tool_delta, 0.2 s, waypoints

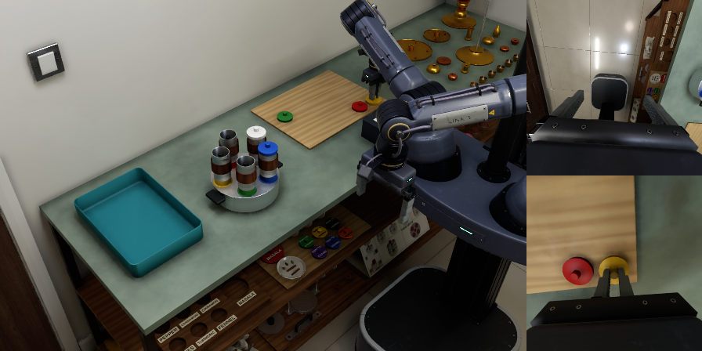R 391 1175 1780, 0 100 0, 77 0 63, 14. L 248 882 907, 0 100 0, -66 0 75, 110. Base. Camera 2011, -1 66 75, 100 2 0

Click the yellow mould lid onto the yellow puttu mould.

R500500496500500500486 L500499500 B500500500
